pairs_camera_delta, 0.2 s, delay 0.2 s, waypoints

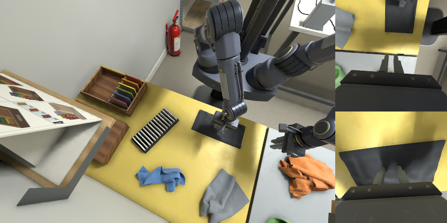R 270 83 816, 4 42 91, -90 -38 21, 35. L 445 137 654, -12 34 93, 44 -82 36, 14. Base. Camera 801, -4 -42 -91

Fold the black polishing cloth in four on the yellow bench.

R: position x=+0 y=+1 z=+3 grip=-6 | L: position x=+0 y=+0 z=+0 rotation rx=-0.4 ry=-0.4 rz=+0.5 | base forward=+0 left=+1 turn_left=+0.0
